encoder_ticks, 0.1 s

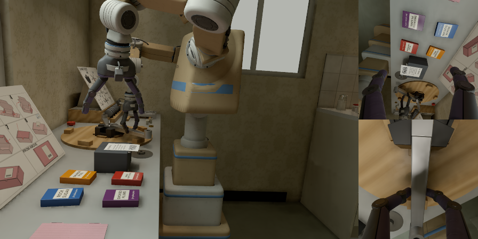R joints 100 2 -116 108 -64 1 -40, 304 -89 842, 0 -2 -100, -58 -81 2, 23, tips 0 -19 144, 0 20 145. L joints 157 80 -136 124 -84 28 -30, 289 393 1018, 9 -30 -95, 96 28 0, 126, tips 0 75 146, 0 -74 147. Torso joints 495. Base. Camera 168 1048 1125, -8 -98 -19, -100 7 6
3185,2068,724,3273,1325,2058,1590,23,0,-19,144,0,20,145,3830,2956,501,3454,1090,2365,1710,126,0,75,146,0,-74,147,495,0,0,2048

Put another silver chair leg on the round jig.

3167,2065,714,3261,1333,2044,1580,8,0,-4,138,0,-4,133,3830,2956,501,3454,1090,2365,1710,126,0,75,146,0,-74,147,495,0,0,2048
